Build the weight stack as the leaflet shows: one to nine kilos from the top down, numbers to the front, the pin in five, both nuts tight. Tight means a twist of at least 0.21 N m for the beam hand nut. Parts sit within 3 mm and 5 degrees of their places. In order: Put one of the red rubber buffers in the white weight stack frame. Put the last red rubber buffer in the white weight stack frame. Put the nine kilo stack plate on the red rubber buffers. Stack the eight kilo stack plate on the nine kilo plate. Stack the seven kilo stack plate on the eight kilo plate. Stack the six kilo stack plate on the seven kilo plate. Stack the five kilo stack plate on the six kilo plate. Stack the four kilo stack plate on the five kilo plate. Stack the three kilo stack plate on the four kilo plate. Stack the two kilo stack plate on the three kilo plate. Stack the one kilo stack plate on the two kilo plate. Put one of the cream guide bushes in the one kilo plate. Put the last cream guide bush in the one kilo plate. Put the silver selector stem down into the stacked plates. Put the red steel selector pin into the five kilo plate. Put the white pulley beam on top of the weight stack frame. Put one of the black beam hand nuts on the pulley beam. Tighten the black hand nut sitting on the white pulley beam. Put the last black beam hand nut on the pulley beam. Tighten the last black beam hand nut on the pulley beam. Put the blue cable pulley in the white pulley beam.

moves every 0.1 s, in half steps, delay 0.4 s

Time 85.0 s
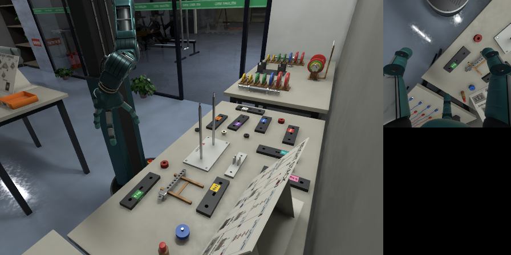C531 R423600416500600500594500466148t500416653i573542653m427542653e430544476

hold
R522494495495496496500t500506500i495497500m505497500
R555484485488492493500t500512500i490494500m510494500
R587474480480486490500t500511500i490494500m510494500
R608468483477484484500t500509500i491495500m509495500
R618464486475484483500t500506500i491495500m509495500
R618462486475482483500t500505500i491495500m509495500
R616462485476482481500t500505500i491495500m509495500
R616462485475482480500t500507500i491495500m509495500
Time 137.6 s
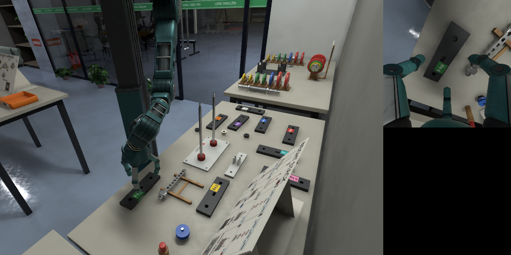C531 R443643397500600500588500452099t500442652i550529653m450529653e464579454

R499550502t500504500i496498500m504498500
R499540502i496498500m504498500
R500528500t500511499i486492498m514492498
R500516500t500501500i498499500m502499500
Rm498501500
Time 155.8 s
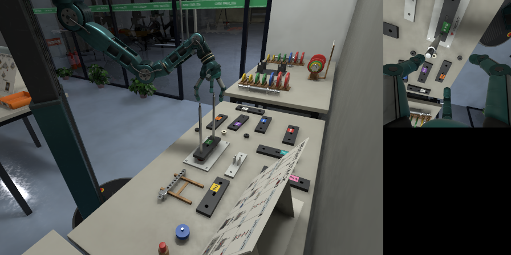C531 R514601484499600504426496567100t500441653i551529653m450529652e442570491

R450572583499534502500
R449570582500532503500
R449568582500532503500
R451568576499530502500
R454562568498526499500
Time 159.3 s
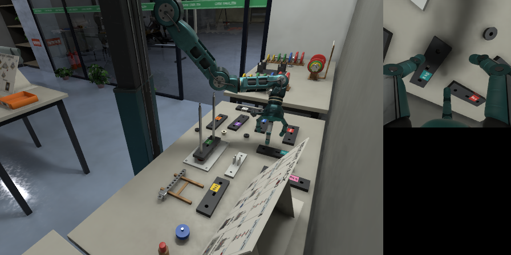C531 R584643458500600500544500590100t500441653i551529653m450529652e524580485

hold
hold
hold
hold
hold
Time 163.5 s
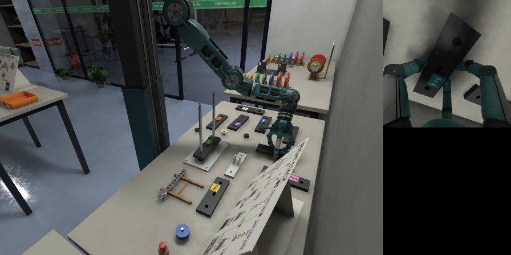C531 R590654448500600500550500587055t500450652i525514649m476514650e537576476

R500486500i488481492m513479490
Ri489480492m513479490
Ri490480492m512478490
R500488500500498500500i490480492m511478490
R510462497501484498500i491479492m511478490
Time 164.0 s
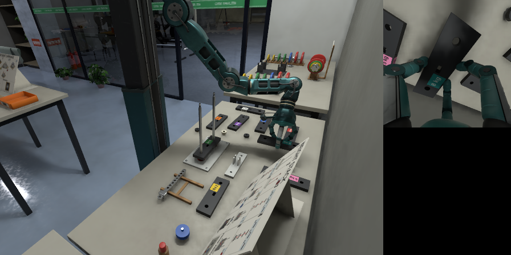C531 R590642449500600500550500587055t500450652i525514649m476514650e534579477

R519430495501468498500i492479492m510477490
R520402488498454499500i492479493m510477491
R512390481496446499500i493479493m509477491
R504388478496442499500i493478493m509477491
R499388479500440500500i494478493m509477491
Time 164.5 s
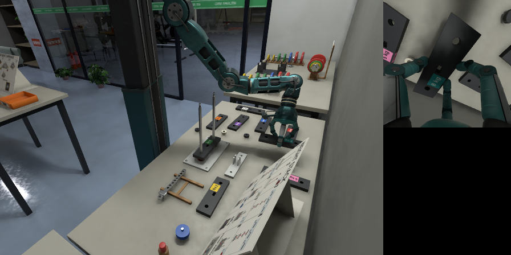C531 R592638448501600502542498591055t500450652i525514649m476514650e534579477

R496394479500440500500i494478493m509477491
R495398481496440499500i494478493m509477491
R491400483497440500500i494478493m509477491
R488400483500442500500i494478493m509477491
R484404482504446501500i494478493m509477492
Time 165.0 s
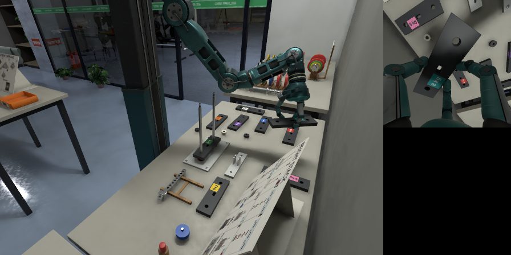C531 R594610443501600502491498600055t500450652i525514649m476514649e534579475

R481414482507452501500i494478493m509477492
R482432484503462500500i494478493m509477492
R486452486496474499500i494478493m509477492
R492472494496486499500i494478493m509477492
Ri494478493m509477492
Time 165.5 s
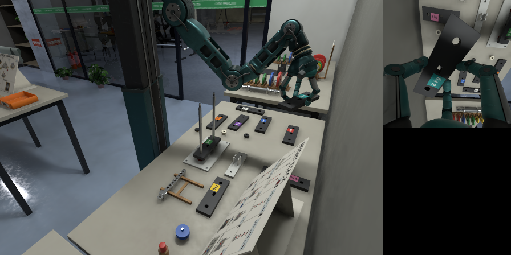C531 R591585438499600504441496581055t500450652i525514649m476514649e537574468

Ri494478493m509477492
Ri494478493m509477492
Ri494478493m509477492 B499500501
Ri494478493m509477492 B494500509
Ri494478493m509477492 B483500523
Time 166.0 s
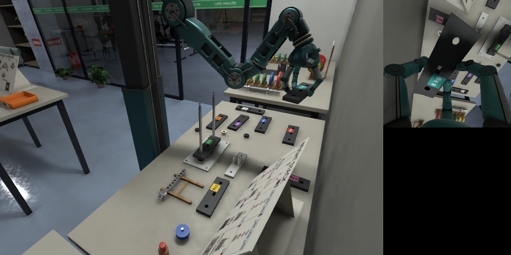C531 R589577436498600503428497570055t500450652i525514649m475514650e540570463

R495490506497500498500i494478493m509477492 B471499539
Ri494478493m509477492 B461498552
Ri494478494m509477492 B454498562
Ri494478494m509477492 B451497565
R496492499i494478494m509477492 B451497567
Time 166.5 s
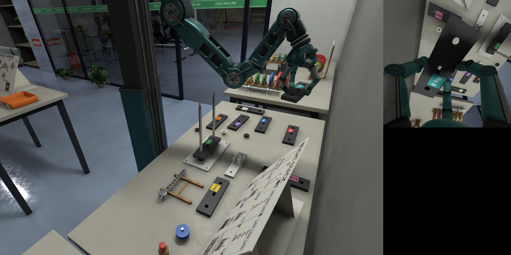C531 R588578442498600503425496566055t500450652i525514649m476514650e537570466

Ri494478493m509477492 B454497563
Ri494478493m509477492 B460498554
R501494498i494478493m509477492 B469499541
Ri494478494m509477492 B480499527
R504496495i494478494m509477492 B491500512
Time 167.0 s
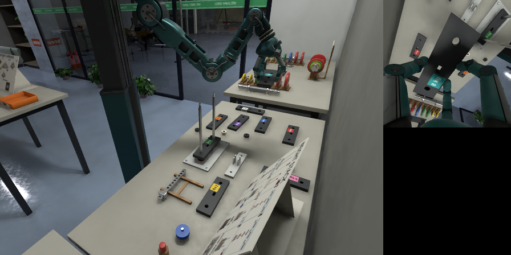C531 R570577478498600501411498546055t500450652i525515650m475514650e517571488

R507498495i494478494m509477492 B492500499
Ri494478494m509477492 B483500492
Ri495478494m509477492 B469500487
Ri495478494m509477492 B457500481
Ri495478494m509477492 B448501477
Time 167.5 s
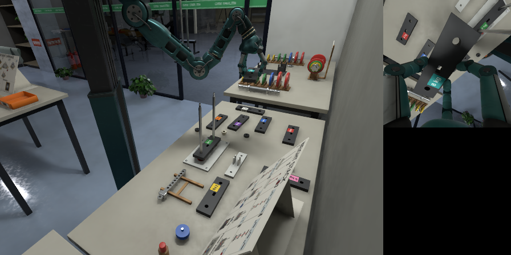C531 R558577492498600501407498536055t500450652i525515650m475514650e503571498

Ri495478493m509477492 B441501474
R497492498i495478493m509477492 B438501474
Rt500538487i495478493m508477492 B438501474
Ri495478494m508477492 B440501474
Ri495478494m509477492 B445501477
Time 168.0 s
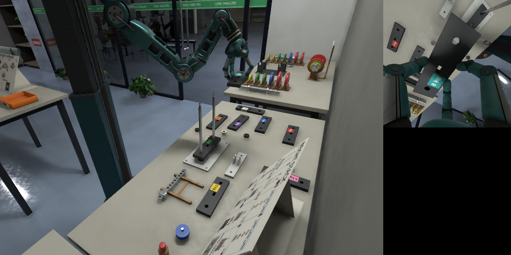C531 R537577480498600501409498542055t500450652i525515650m475514650e485571491

Ri495478494m509477492 B453501480
Ri495478494m509477492 B464501484
R506496502i495478494m509477492 B476501490
Ri495478494m509477492 B489500496
Ri495478494m509477492
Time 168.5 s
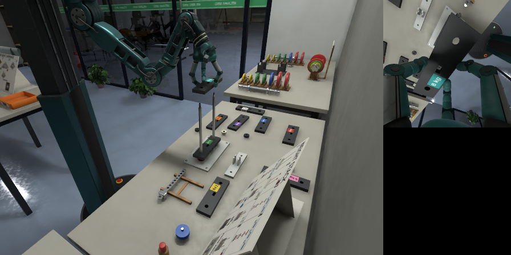C531 R503577466498600502413498550055t500450652i525515649m475514650e451571482

Ri495478494m509477492
Ri495478494m509477492
R494490501i495478494m509477492
Ri495478494m509477492
Ri495478494m509477492
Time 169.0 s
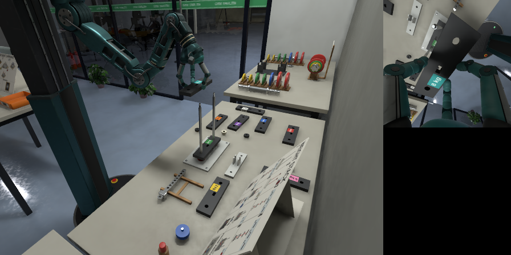C531 R495577463498600502415498553055t500450652i525515649m475514650e440571479

Ri495478494m509477492
Ri495478494m509478492
Ri495478494m509478492
Ri495478494m509478492
R513498490i496478494m509478492
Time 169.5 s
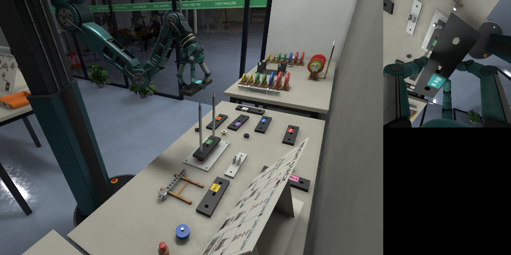C531 R494577463498600502415498552055t500450652i525515649m475514650e440571479

R534506476i496478494m509478492
R541508471i496478494m509478492
R536506477501502498500i495478494m509478492
R522502485i495478494m509478492
R512496491i496478494m509478492
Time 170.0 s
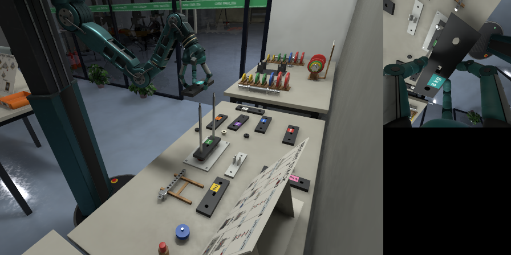C531 R497578462498600502415497552055t500450652i525515649m475514650e440570479

R504502495i496478494m509478492
R501514498i495478494m509478492
R497526500i495478494m509478492
R499530502i495478494m509478492
R499518502i496478494m509478492
